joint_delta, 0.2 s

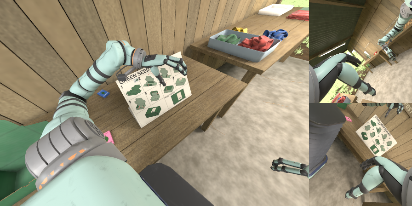R joints 32 76 -23 125 121 -77 -13, 384 -225 142, 0 0 -100, 17 99 0, 76, tips 13 -5 104, 17 84 105, 3 83 105. L joints 13 71 20 131 136 -58 -12, 383 206 337, 26 -58 -77, -31 70 -64, 76, tips 13 5 105, 18 -84 105, 4 -83 105. Torso joints 222. Base. Head 40 44. Camera 132 53 561, 44 46 -77, 64 -77 -10

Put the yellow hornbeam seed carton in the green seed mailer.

R500500500500500500500499t500499500i500500500m500500500 L485501523488519474489500i500500500m500500500 B500500500 E500500
